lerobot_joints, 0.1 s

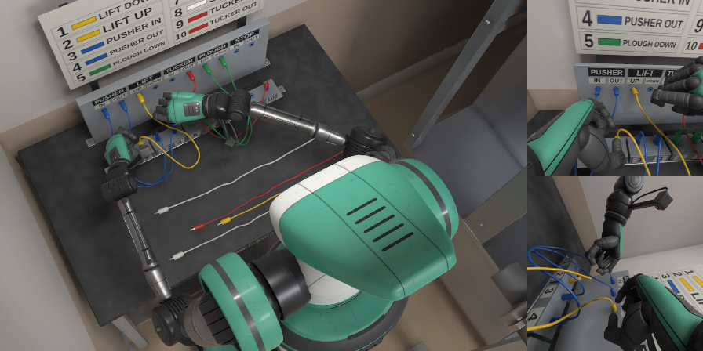R joints 46 17 -52 84 50 -31 -49, 600 84 162, 70 20 -69, 7 94 35, 10, tips 17 29 106, 17 65 108, 6 44 74, -10 40 66, -22 40 58. L joints 13 17 -2 99 38 -55 28, 571 181 116, 24 -61 -75, -96 -23 -12, 10, tips 17 -29 106, 18 -65 107, 6 -43 74, -10 -41 66, -21 -39 60. Torso joints 359. Base. Camera -141 326 1492, 31 -26 -91, -51 -86 7
{"right_j1.pos": 45.8, "right_j2.pos": 16.7, "right_j3.pos": -52.2, "right_j4.pos": 83.8, "right_j5.pos": 49.6, "right_j6.pos": -30.9, "right_j7.pos": -49.2, "right_grip.pos": 11, "right_thumb_x.pos": 17.3, "right_thumb_y.pos": 29.2, "right_thumb_z.pos": 106.3, "right_index_x.pos": 17.4, "right_index_y.pos": 64.9, "right_index_z.pos": 108.2, "right_middle_x.pos": 6.4, "right_middle_y.pos": 43.8, "right_middle_z.pos": 73.7, "right_ring_x.pos": -10.3, "right_ring_y.pos": 40.4, "right_ring_z.pos": 65.9, "right_little_x.pos": -21.7, "right_little_y.pos": 39.7, "right_little_z.pos": 58.5, "left_j1.pos": 13.3, "left_j2.pos": 17.4, "left_j3.pos": -2.4, "left_j4.pos": 99.5, "left_j5.pos": 38.2, "left_j6.pos": -54.7, "left_j7.pos": 27.8, "left_grip.pos": 11, "left_thumb_x.pos": 16.9, "left_thumb_y.pos": -29.0, "left_thumb_z.pos": 106.3, "left_index_x.pos": 17.5, "left_index_y.pos": -65.0, "left_index_z.pos": 107.4, "left_middle_x.pos": 6.3, "left_middle_y.pos": -43.3, "left_middle_z.pos": 74.1, "left_ring_x.pos": -9.9, "left_ring_y.pos": -40.6, "left_ring_z.pos": 66.0, "left_little_x.pos": -21.5, "left_little_y.pos": -39.3, "left_little_z.pos": 59.7, "t1.pos": 358.9, "forward.pos": 0.0, "left.pos": 0.0, "turn_left.pos": 0.0}

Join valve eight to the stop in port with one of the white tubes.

{"right_j1.pos": 33.7, "right_j2.pos": 18.9, "right_j3.pos": -44.8, "right_j4.pos": 97.7, "right_j5.pos": 26.8, "right_j6.pos": -36.6, "right_j7.pos": -32.4, "right_grip.pos": 10, "right_thumb_x.pos": 16.8, "right_thumb_y.pos": 29.4, "right_thumb_z.pos": 106.6, "right_index_x.pos": 16.9, "right_index_y.pos": 64.6, "right_index_z.pos": 108.0, "right_middle_x.pos": 6.3, "right_middle_y.pos": 44.3, "right_middle_z.pos": 73.6, "right_ring_x.pos": -10.3, "right_ring_y.pos": 40.2, "right_ring_z.pos": 66.3, "right_little_x.pos": -21.5, "right_little_y.pos": 39.7, "right_little_z.pos": 58.5, "left_j1.pos": 10.6, "left_j2.pos": 19.3, "left_j3.pos": -3.7, "left_j4.pos": 106.0, "left_j5.pos": 32.1, "left_j6.pos": -55.6, "left_j7.pos": 27.7, "left_grip.pos": 10, "left_thumb_x.pos": 17.8, "left_thumb_y.pos": -29.5, "left_thumb_z.pos": 105.9, "left_index_x.pos": 17.1, "left_index_y.pos": -65.0, "left_index_z.pos": 107.3, "left_middle_x.pos": 6.3, "left_middle_y.pos": -43.4, "left_middle_z.pos": 74.4, "left_ring_x.pos": -9.9, "left_ring_y.pos": -40.7, "left_ring_z.pos": 66.0, "left_little_x.pos": -21.3, "left_little_y.pos": -38.6, "left_little_z.pos": 59.6, "t1.pos": 358.7, "forward.pos": -0.1, "left.pos": -0.1, "turn_left.pos": 0.0}
